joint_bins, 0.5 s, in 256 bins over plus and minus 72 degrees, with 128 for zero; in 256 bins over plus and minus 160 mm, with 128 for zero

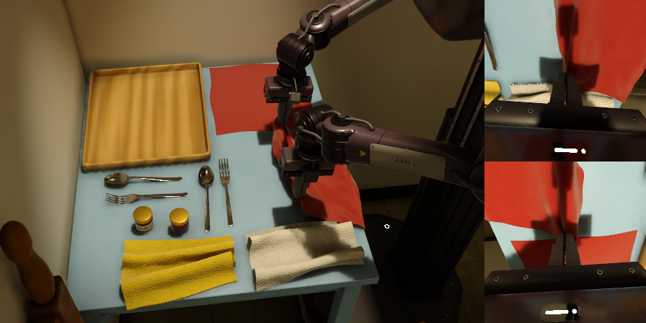R joints -19 16 -18 100 -21 -71 -47, 325 -163 72, 8 0 -100, 100 0 8, 2. L joints -4 19 -40 94 -27 -73 -21, 326 69 72, 9 0 -100, -100 1 -9, 2. Torso joints 944. Base. Camera 549 809 1039, -8 -65 -75, -99 12 0

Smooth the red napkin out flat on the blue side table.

131 136 119 126 138 138 130 6 136 135 114 127 141 136 130 7 128 128 128 128
